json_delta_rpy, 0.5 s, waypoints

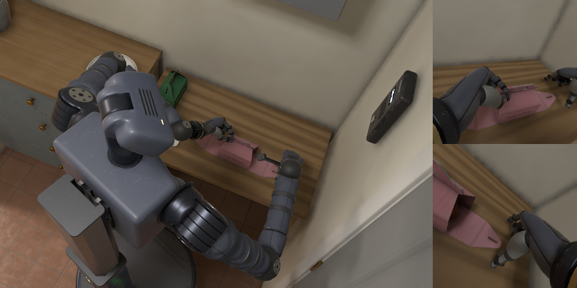R 567 -217 37, 0 1 -100, 95 32 0, 72, tips 15 -12 123, 15 106 123, 6 43 75, -10 40 66, -21 39 59. L 498 -12 91, 28 -65 -70, -94 -33 -7, 0, tips 17 -42 123, 17 -55 124, 7 -45 62, -10 -43 56, -22 -42 51. Base. Camera -217 -401 1448, 42 26 -87, 67 -74 10

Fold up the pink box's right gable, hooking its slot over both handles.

{"right": {"position": {"x": -1.0, "y": -1.6, "z": -8.3}, "rotation": {"roll": -0.6, "pitch": 0.3, "yaw": -0.5}, "grip": 0.57, "thumb": {"thumb_x": 0.2, "thumb_y": 14.1, "thumb_z": 3.3}, "index": {"index_x": -0.7, "index_y": -14.8, "index_z": 3.4}, "middle": {"middle_x": 0.0, "middle_y": 0.0, "middle_z": -0.1}, "ring": {"ring_x": -0.1, "ring_y": 0.1, "ring_z": -0.2}, "little": {"little_x": 0.4, "little_y": 0.1, "little_z": -0.2}}, "left": {"position": {"x": -0.9, "y": -1.1, "z": -0.6}, "rotation": {"roll": -1.1, "pitch": 4.4, "yaw": 0.1}, "thumb": {"thumb_x": 0.1, "thumb_y": -12.7, "thumb_z": -5.5}, "index": {"index_x": 1.9, "index_y": 13.1, "index_z": -5.4}, "middle": {"middle_x": 0.0, "middle_y": 0.6, "middle_z": 0.8}, "ring": {"ring_x": -0.5, "ring_y": 0.4, "ring_z": 0.5}, "little": {"little_x": 0.4, "little_y": 0.0, "little_z": 0.0}}, "base": {"forward": 0.1, "left": 0.0, "turn_left": 0.0}}
